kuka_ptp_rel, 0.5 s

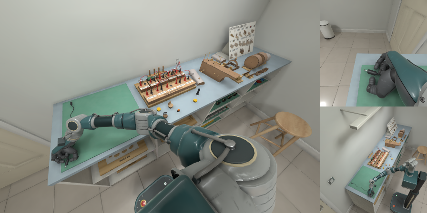R joints 55 -2 -71 59 89 -56 -12, 473 264 803, -49 23 -84, 42 91 0, 12, tips 17 28 106, 17 66 108, 6 43 74, -10 40 66, -21 39 59. Torso joints 682. Base. Head -36 52. Camera 115 -44 1397, 50 -36 -79, -58 -81 0

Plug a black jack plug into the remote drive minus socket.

PTP_REL {A1 0.23, A2 -0.34, A3 -1.51, A4 -1.44, A5 1.64, A6 1.16, A7 -1.21}
GRIP(12.2)
SET_little({little_x 0.5, little_y -1.0, little_z 1.6})
